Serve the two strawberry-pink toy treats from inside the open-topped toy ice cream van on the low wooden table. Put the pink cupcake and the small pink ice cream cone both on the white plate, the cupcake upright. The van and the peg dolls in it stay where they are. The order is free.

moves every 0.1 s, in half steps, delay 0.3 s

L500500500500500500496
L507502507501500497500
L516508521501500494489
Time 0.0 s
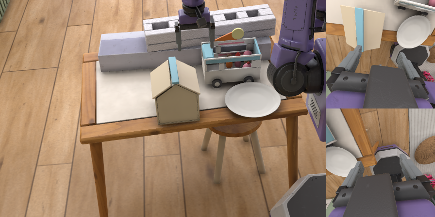C540 R618748604500600500600500503094e697675585 L510722580500600500600500504094e581640545

L534516540500500488500
L551524563501500483490
L566532579499500477500
L574538590501500473492e473514535
L577546593501500473500e470520541
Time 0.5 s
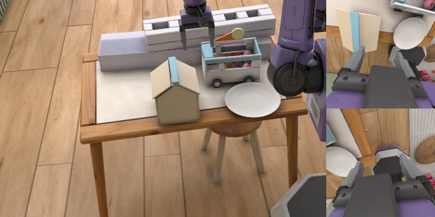C540 R618748604500600500600500503094e697675585 L513723584504600500600496504069e581640545

L577552593501500473494e467524545
L576558591501500473500e464528547
L573562589501500473495e462534551
L570568585502500475500
L571574583501500476500
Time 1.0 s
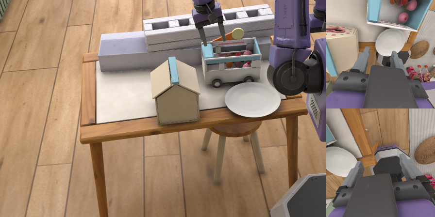C540 R618748604500600500600500504094e697675585 L529733604523597500597477504055e575644553

L569578572501500480500
L564584558501498483500
L558588538502498489500e496548545
L553592523503498493497e505544540
L543582510502500496497e512538533
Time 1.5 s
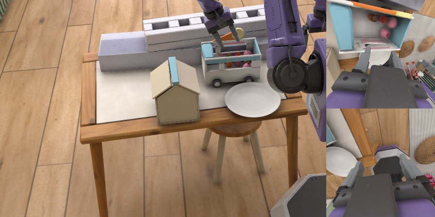C540 R618748604500600500600500504094e697675585 L544748622540592500592460503050e567653564

L531564504
L520540501
hold
L504506499
hold
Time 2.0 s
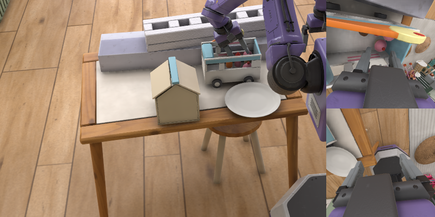C540 R618748604500600500600500503094e697675585 L554766626544590501590456503047e567662573

hold
L500500500
L504510499
L511522498
L518536495
L521542496501500502500
L521544496
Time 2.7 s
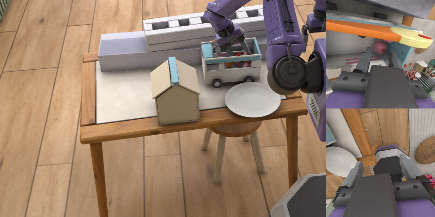C540 R618748604500600500600500504094e697675585 L555767626544590501590456503047e567663574

L521540498
L516532499
L512524500
hold
hold
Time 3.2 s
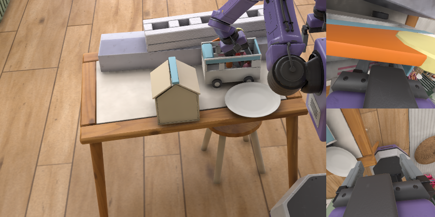C540 R618748604500600500600500503094e697675585 L559775626544590502590456503047e568667576

hold
L500500500500500500497
hold
L500500500500500500497
hold
